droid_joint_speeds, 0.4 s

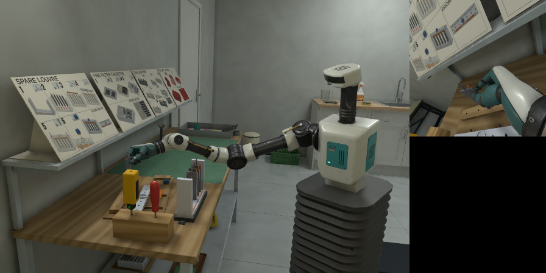R joints 58 46 58 50 -41 60, 699 -622 160, 84 43 -33, 45 -89 -1, 0, tips 15 39 124, 17 52 125, 6 44 63, -9 41 57, -21 40 51. Torso joints 224. Base. Camera 1362 501 580, -68 -69 -23, -72 70 2

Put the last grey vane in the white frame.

[-0.35, -0.07, 0.99, -1.23, -0.66, 1.42, 1.00, 0.000, 0.000, 0.000, 0.000, 0.000, 0.000, 0.000, 0.000, 0.000, -0.001, 0.003, -0.002, -0.001, 0.002, -0.002, 0.000, 0.000, 0.000, 0.000]
